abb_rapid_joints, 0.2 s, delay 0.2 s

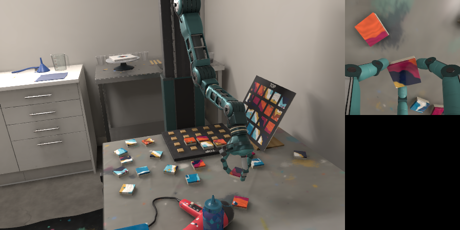R joints -10 22 60 -13 -43 -160, 557 71 77, 0 0 -100, -100 5 0, 58, tips 0 -37 152, 32 18 152, -33 19 152. Torso joints 791. Base. Camera 1448 -313 705, -92 14 -37, 18 98 -6
MoveAbsJ [-10.4,21.6,59.8,-12.6,-42.6,-160.3], vmax, fine, tool0;
g_MoveTo 58.0;
Set_thumb [0.0,-37.4,152.0];
Set_index [31.6,18.2,152.0];
Set_middle [-32.9,19.0,151.8];
Set_torso [790.9];
Set_base [0.0,0.0,0.0];

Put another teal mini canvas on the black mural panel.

MoveAbsJ [-10.4,22.1,57.0,-13.2,-40.5,-159.6], vmax, fine, tool0;
g_MoveTo 43.1;
Set_thumb [0.0,-31.0,150.6];
Set_index [23.9,14.0,149.8];
Set_middle [-25.1,14.4,149.8];
Set_torso [838.0];
